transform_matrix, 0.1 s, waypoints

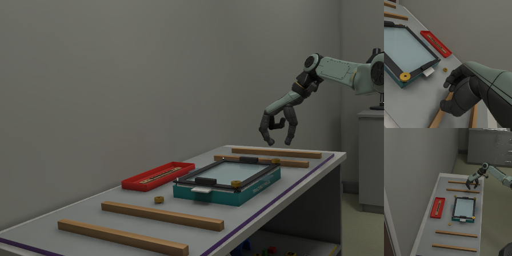R 483 -527 107, 1 0 -100, 99 -13 1, 33, tips 19 30 148, 31 82 149, 8 82 150, -13 48 80. Base. Camera 442 880 370, 23 -96 -15, -97 -22 -6
matrix: 0.130 0.991 0.009 0.483 0.992 -0.130 0.003 -0.527 0.004 0.009 -1.000 0.107; gripper: 0.033; thumb: 0.019 0.030 0.148; index: 0.031 0.082 0.149; middle: 0.008 0.082 0.150; ring: -0.013 0.048 0.080
base: 0.000 0.000 0.000

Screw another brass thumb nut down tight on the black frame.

matrix: 0.130 0.991 0.006 0.485 0.991 -0.130 0.003 -0.527 0.004 0.005 -1.000 0.106; gripper: 0.034
base: 0.071 0.000 0.000
